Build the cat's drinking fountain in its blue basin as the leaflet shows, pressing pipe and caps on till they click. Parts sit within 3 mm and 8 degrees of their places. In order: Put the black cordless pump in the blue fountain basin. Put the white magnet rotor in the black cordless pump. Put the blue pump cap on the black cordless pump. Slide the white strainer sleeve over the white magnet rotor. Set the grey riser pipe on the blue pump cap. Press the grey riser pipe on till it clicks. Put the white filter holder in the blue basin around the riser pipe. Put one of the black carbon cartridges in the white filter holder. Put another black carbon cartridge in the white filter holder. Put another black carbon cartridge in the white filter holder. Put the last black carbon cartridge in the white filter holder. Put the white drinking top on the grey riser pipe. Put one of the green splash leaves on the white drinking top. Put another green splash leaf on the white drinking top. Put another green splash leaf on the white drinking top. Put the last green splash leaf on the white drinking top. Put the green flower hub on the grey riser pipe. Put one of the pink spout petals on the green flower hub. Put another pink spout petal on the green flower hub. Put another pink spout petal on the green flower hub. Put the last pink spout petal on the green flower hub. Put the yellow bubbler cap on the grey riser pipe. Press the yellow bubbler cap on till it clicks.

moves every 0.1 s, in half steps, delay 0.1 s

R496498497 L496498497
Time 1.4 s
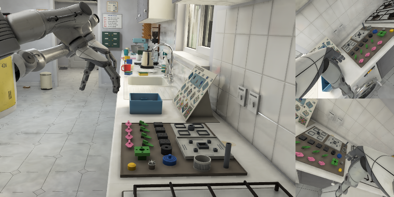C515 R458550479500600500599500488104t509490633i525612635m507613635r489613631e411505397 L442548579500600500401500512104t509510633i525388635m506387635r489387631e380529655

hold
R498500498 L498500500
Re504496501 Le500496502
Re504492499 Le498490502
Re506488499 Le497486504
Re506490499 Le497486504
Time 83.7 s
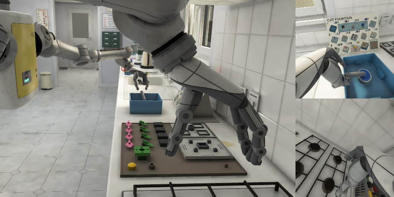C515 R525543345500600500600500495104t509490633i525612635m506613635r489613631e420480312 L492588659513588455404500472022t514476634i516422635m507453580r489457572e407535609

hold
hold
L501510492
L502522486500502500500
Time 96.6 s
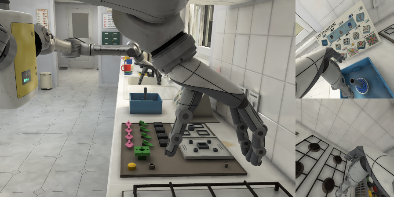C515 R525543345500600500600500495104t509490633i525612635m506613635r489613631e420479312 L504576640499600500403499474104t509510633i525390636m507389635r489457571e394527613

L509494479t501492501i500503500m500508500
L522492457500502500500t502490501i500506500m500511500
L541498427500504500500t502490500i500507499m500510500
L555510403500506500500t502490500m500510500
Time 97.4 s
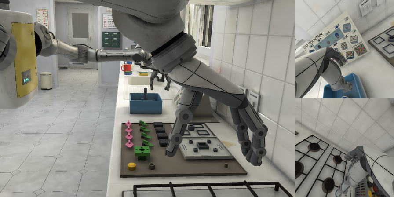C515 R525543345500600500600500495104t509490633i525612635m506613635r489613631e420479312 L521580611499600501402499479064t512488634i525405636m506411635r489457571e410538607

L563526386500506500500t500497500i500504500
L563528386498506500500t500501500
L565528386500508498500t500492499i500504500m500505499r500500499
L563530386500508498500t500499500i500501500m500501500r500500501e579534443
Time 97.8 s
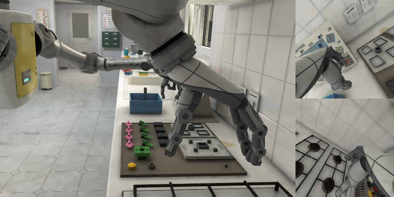C515 R525543345500600500600500495104t509490633i525612635m506613635r489613631e420479312 L535586586499600500401499484058t512486634i525411636m506413635r489456571e426548597

L563532388500506498500t500494500i500503500m500502500r499500500e578528439
L560536392500506500500t500502500i500499500m500498500r500500501
L555544401500506500500
L547552414500506498500i500499500
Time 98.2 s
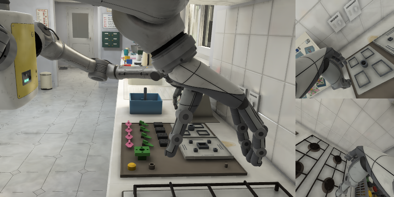C515 R525543344500600500600500495104t509490633i525612635m506613635r489613631e420479312 L549594563498600501401498489052t513483634i525414636m506414635r489457571e442554583

L530552444
L512546471t500501500
L501526494
L498508502
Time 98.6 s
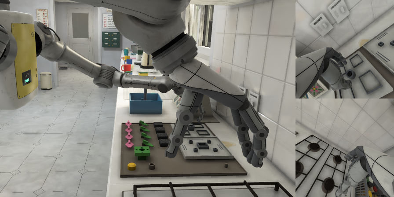C515 R525543344500600500600500495104t509490633i525612635m506613635r489613631e420479312 L556604551499600501400499491055t513485634i525413636m506413635r489457572e446558576

L497500504
hold
hold
hold
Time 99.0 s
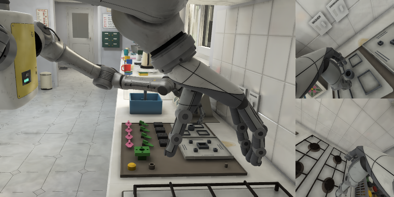C515 R525543344500600500600500495104t509490633i525612635m506613635r489613631e420479312 L556605552499600501400499491055t513485634i525413636m506413635r489457572e446558575

L497500504
L495500505
hold
hold
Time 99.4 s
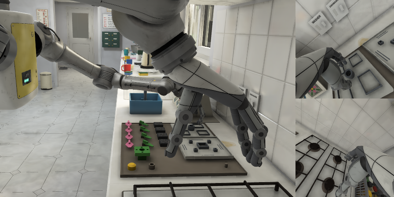C515 R525543344500600500600500495104t509490633i525612635m506613635r489613631e420479312 L555605552499600501400499491055t513485634i525413636m506413635r489457572e446559576

hold
L498508502t501497500i500503500m500503500
L498518502t501493500i500507500m500507500
L498524502t502490501i500510500m500509501
L498522502t502489501i500511500m500510501
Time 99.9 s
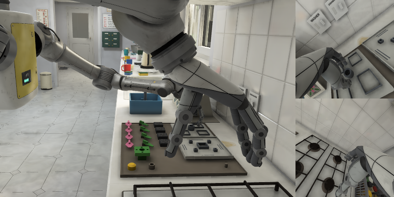C515 R525543344500600500600500495104t509490633i525612635m506613635r489613631e420479312 L556608552499600501400499491042t514478634i525420636m506420635r489457572e445560575

L498516502t502490500i500510500m500511500
L498508502t501496500i500506500m500506500
Lt500501500i500505500m500505500
Lt501489497i500505498m500504498r500500499
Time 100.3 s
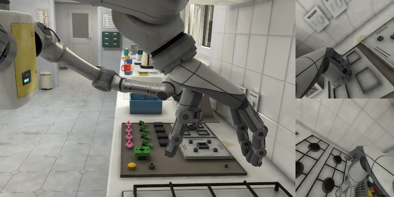C515 R525543344500600500600500495104t509490633i525612635m506613635r489613631e420479312 L556611552499600501400499491026t515472635i526430636m506430636r489457572e445561574

Lt503474491i499512496m500511494r500500497
Lt504466487i498515495m500514493
Lt503467487i497516495m499515494r500500497
Lt504466486i497517494m499515493r500500497
Lt504466486i497518494m499516493r500500497
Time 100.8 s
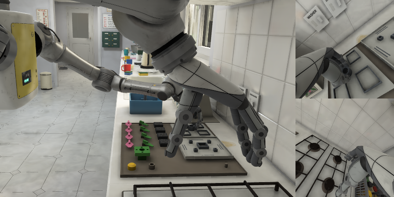C515 R525543344500600500600500495104t509490633i525612635m506613635r489613631e420479312 L556611552499600501400499491022t516468633i526430635m506431635r489456568e445561574

Lt504466486r500500497
L498484502t503468487i497517494m500514494r500499497
L498460502t503470488i498516494m500513494r500499497
L495428503498500500500t502472490i498515495m500512495r500499497
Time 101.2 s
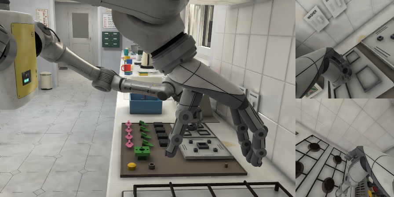C515 R525543344500600500600500495104t509490633i525612635m506613635r489613631e420479312 L556609552499600501400499491021t516468634i525430635m506431635r489456564e445560575

L491400507t502473490
L473390520498500502500t502474490i498514495r500499498e498450540
L446400541495498503500t502474490m500511495e473452559
L418424563495498505500t502475491r500498499
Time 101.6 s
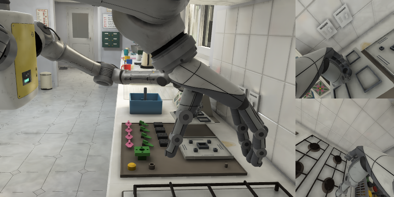C515 R525543344500600500600500495104t509490633i525612635m506613635r489613631e420479312 L552589555499600500400499490022t516468633i526430635m507431635r489455561e443551584

L402454575493498507500t502473490m499512495
L395468582493498507500t502471489i497515495m499513494
L393474583493498507500t502471489i497516495
L393474582493498507500t502471489
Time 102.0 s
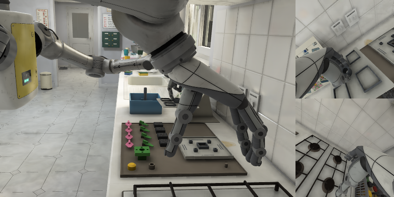C515 R525543345500600500600500495104t509490633i525612635m506613635r489613631e420479312 L532579570496600496401496489022t516468633i526430635m506431635r489453560e423545600

L393474580495498507500t502471489
L395474580495498507500t502471489
L400474576495498507500t502471489
L414478562495498505500t502471489
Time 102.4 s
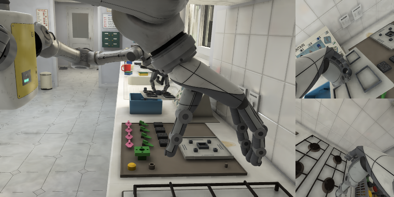C515 R525543345500600500600500495104t509490633i525612635m506613635r489613631e420479312 L510574586493599492401492488022t516468633i526430635m507431635r489453560e401535610

L437484547495498503500t502471489
L461490529t502472489
L482494512t502472489
Lt502472489
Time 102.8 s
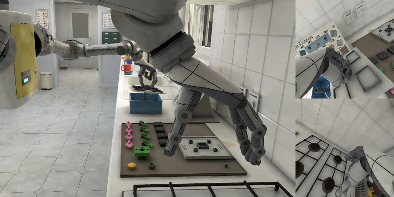C515 R525542345500600500600500495104t509490633i525612635m506613635r489613631e420480312 L499571595491599490401490487022t516468633i526430635m507431634r489453560e391529613

Lt502471489
Lt502471489
L496498501t502471489
Lt502472489m500513495
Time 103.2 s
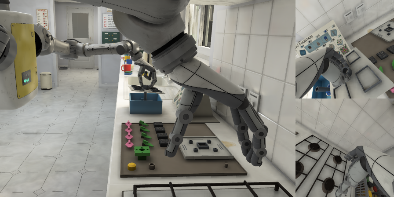C515 R525543345500600500600500495104t509490633i525612635m506613635r489613631e420480312 L499571595491599490401489487021t516468633i526430635m507431634r489453560e391529613

L496498501t502472489
Lt502472490
L496498499t502472490
Lt502472490m499513495
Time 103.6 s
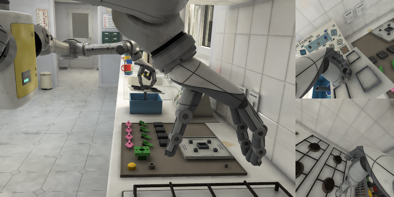C515 R525543345500600500600500495104t509490633i525612635m506613635r489613631e420480312 L498571595491599490401489487022t516468634i526430635m507431635r489453560e391529613

Lt502473490m499512495
Lt502474490i497515495 B500501500
Lt502474490 B500508499
Lt502474490 B500520498
Lt502472489i498516494 B500534496
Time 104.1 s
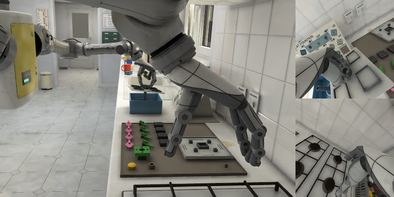C515 R525543346500600501600500495104t509490633i525612635m506613635r489613631e419480315 L498570597491599490401489487022t516468633i525429635m507431635r489453560e391529617

Lt502471489i498517494m500513494 B501546495
Lt502471489 B501555494
Lt502471488 B500560493
Lt502471488 B500560493
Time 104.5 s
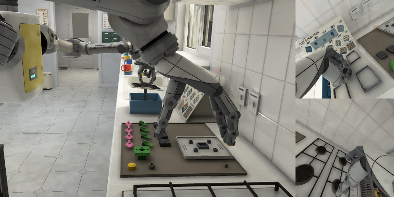C515 R520542368500600500600500493104t509490633i525612635m506613635r489613631e414480336 L498572619490599490401489489022t516468633i526430635m507431635r489453560e391529638

Lt502471489 B501557494
Lt502471489 B501550495
Lt502470488 B500539496
Lt502471489 B500525497
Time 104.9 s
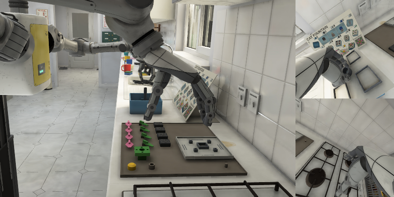C515 R516542387500600500600500492104t509490633i525612635m506613635r489613631e410480357 L498572638490599490401489490022t516468633i526430635m507431635r489453560e391529659

Lt502471489 B500511499
Lt502472489
Lt502472490
Lt502472490
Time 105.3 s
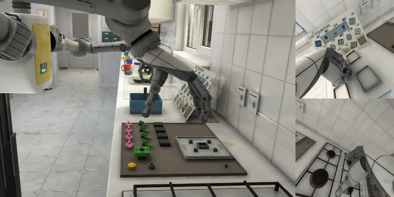C515 R515543388500600500600500491104t509490633i525612635m506613635r489613631e409480360 L498571639490599490401490491022t516468633i526430635m507431635r489453560e391529662

Lt502472490i497516495
Lt502472490m499512495
Lt502472490
Lt502472490
